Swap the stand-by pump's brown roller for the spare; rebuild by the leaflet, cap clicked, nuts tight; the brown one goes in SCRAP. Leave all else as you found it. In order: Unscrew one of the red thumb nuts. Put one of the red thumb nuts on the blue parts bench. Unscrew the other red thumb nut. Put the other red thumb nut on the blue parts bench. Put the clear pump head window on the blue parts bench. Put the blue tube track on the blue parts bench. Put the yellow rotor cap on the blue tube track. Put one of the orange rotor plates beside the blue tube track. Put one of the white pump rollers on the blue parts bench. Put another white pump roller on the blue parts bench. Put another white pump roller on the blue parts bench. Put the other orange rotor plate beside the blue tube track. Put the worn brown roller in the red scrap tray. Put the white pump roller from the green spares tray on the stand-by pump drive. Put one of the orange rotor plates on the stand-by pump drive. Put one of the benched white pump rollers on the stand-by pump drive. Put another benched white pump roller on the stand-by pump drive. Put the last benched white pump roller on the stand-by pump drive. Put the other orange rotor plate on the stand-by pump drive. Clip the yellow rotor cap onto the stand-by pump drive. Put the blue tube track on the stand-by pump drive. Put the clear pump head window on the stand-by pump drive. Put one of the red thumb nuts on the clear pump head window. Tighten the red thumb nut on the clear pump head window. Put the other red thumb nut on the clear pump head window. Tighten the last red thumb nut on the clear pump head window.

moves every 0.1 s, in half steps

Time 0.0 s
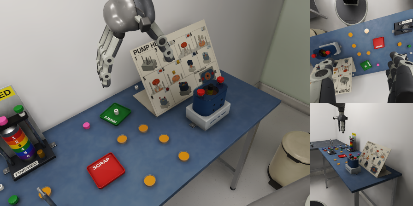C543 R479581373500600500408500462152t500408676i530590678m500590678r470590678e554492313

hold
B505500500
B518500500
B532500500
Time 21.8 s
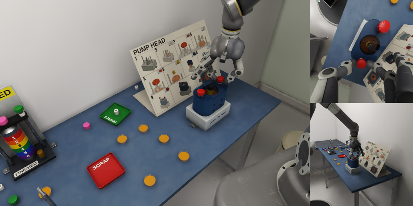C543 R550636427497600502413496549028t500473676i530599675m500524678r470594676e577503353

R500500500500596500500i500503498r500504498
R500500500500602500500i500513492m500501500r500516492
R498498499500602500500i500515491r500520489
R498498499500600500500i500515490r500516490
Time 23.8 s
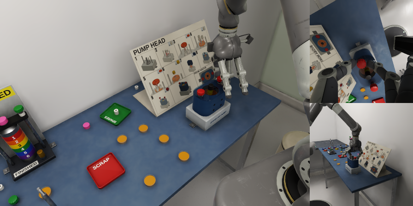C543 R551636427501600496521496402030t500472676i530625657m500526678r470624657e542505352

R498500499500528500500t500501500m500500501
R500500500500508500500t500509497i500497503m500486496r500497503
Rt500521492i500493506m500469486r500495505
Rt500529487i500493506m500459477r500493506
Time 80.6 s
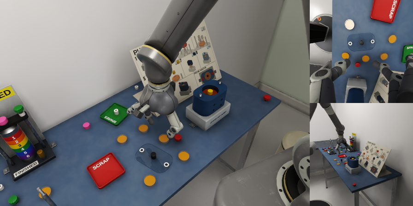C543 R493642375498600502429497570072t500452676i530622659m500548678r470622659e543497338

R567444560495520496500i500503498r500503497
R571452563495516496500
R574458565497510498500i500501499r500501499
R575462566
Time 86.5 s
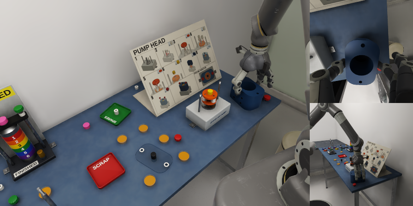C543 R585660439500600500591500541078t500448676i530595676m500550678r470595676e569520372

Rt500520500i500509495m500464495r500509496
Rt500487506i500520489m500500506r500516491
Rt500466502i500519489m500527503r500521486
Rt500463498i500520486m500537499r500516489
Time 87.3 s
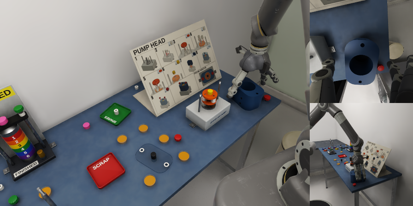C543 R585660439500600500591500541152t500409677i530624658m500588679r470622659e569520372

R500492500t500507499m500493499
R500478500t500511500m500488500r500501499
R500468500t500512500m500489500
R498462499t500510499m500489499
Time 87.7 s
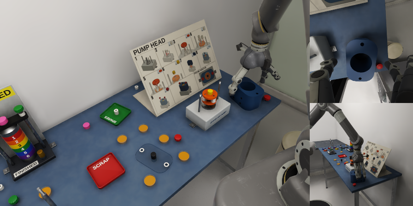C543 R585657439500600500591500541140t500417676i530624657m500580679r470624657e569518370

R498460499500498500500t500508500m500489500
R498454499500496500500t500506500m500489500
R495454496498494499500t500506500m500488500
R489456494498490499500t500507500m500488500
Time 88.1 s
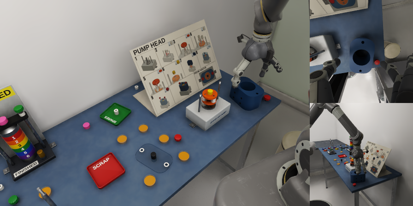C543 R584647439501600501590499543117t500426677i530624657m500567678r470625657e568513365

R483458492499488502500t500508499m500488500
R482460491499484502500t500508499m500488500
R480462490500484500500t500508499m500488498
R474466491500484500500t500509500m500488493
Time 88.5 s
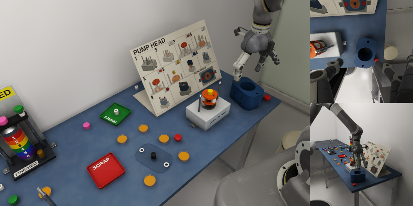C543 R580637437500600501584499554090t500436676i530624657m500550678r470625657e567507359

R471470488497484500500t500509500m500488487
R468478486497484500500t500510500m500488484
R468482486499484502500t500510500m500489489
R466480485500486500500t500511496m500490495
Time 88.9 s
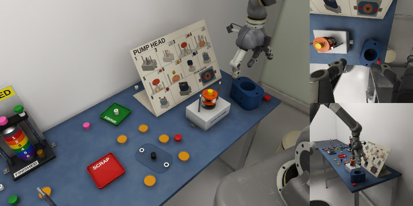C543 R573632434500600500577500564063t500446676i530624657m500533661r470625657e565504355

R465482484500486500500t500512490m500491499
R463488483499484502500t500512485m500495499
R462490484499484502500t500512486m500497500
R460492483499484502500t500510491
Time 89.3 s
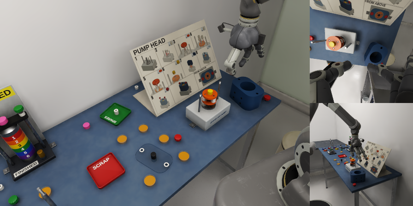C543 R565629430499600500569501573039t500463662i530624657m500525660r470625657e563501350

R459492482500482500500t500508496
R456494479498480499500t500506499m500499500
R454498478497480500500t500505500
R450502480499480502500t500504501
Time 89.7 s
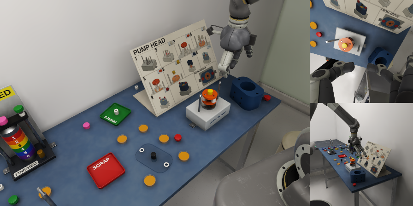C543 R556627425500600499557501582030t500471657i530624657m500524660r470625657e561499347

R450508477500480500500
R452516477500480500500e497500498
R453526480499478502500e495504506
R457538481499478502500e489508514
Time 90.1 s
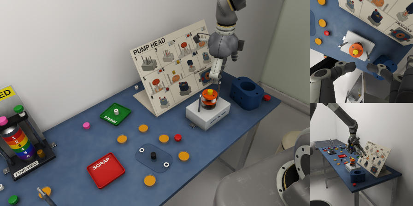C543 R546630421500600499545501589027t500473658i530624657m500524660r470625657e559499346

R464546485499482502500e490512520
R480550490
R495546496500498500500
R500536500
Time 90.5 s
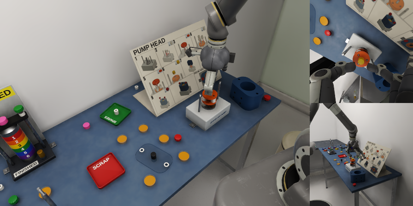C543 R540642418500600498536502593027t500474658i530624657m500524660r470625657e556502352

R500522500
R500508500
hold
hold
Rt500504500m500495500
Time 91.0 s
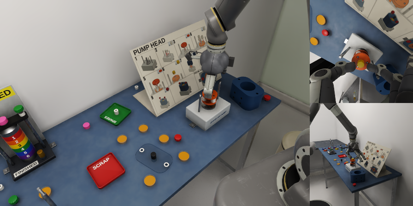C543 R540644418499600498535502593027t500474658i530624657m500524660r470625657e556503353

hold
Rm500495500
Rt500504500m500495500
Rm500495500
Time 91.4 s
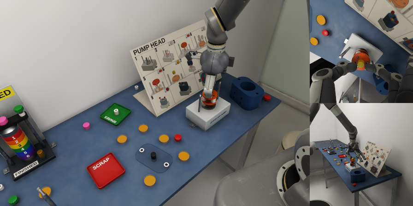C543 R540644418499600498535502593018t500477658i530624657m500518660r470625657e556503353

Rt500504499m500495500
Rt500504499m500495500
Rt500504500m500499500
Rt500504497i500499501m500493496r500499501
Rt500512492i500494505m500479486r500495505
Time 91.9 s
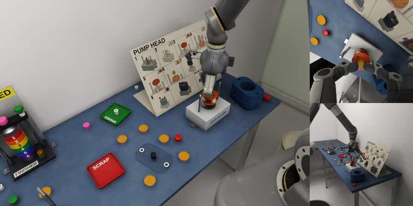C543 R540644418499600498535502593012t500480659i530624657m500515661r470624657e556503353

Rt500520486i500493506m500467475r500493506
Rt500522484i500492506m500465472r500493506
Rt500524484i500492506m500463471r500492506
Ri500492506r500492506
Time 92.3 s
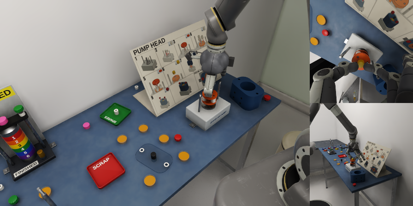C543 R540644418499600498535502594012t500480658i530616664m500515661r470618663e556503353

Ri500492505r500492506
Rt500524483i500492505r500492505
Ri500492505r500492505
R500498500i500492505
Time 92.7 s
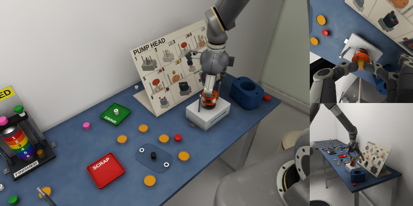C543 R540644418499600498535502594011t500480659i530605671m500515661r470606671e556503353

R500494500i500492504r500494503
R500490500
R500484500r500496502
R500478500i500497501m500463469r500495502
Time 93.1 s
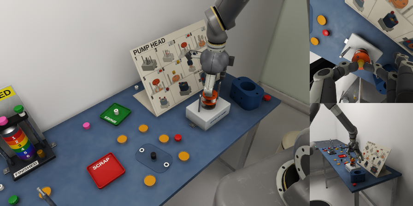C543 R540644418499600498535502593011t500480660i530598675m500515662r470601674e556503353

R501480498
R500488500
R500492500r500498501
R500494500
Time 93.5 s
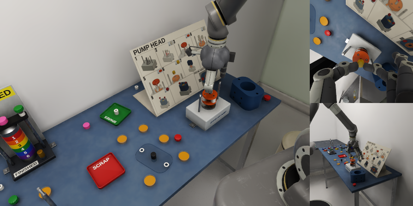C543 R540640418499600498535502593011t500480660i530595676m500515662r470596676e557501350

R500496500
R500498500
hold
hold
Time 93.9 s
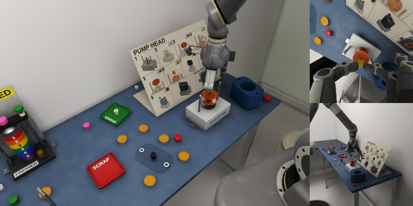C543 R540639418499600498535502593011t500480660i530595676m500515662r470595676e557501350

R516494502500506500500t500521485i500499501m500467474r500499500
R535490506500516500500t500518487i500498501m500471479r500498501
R567496510500536500500t500515490m500475483
R591506515500550500500t500514491m500478485
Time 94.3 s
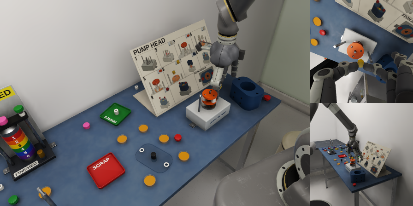C543 R551638420499600498553502585011t500480660i530593677m500514662r470593677e559501350

R595512516500548500500t500512492m500480487
R594512515500538500500i500501500m500481488r500501499
R596514515500522500500t500511493m500482489
R601518515m500483489
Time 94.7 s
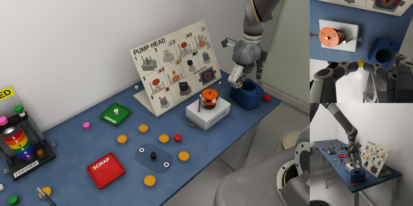C543 R572641424498600498572502570011t500480660i530594677m500514662r470594676e565503354

R604524518t500510493
R595530516
R569534511m500484490
R538536506
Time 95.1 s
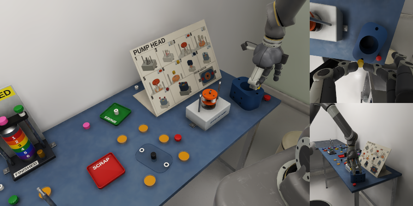C543 R590648427498600498571503570011t500480659i530594677m500514661r470594676e574508360

R516528502t500510494m500485491
R503516500
R500506500
hold
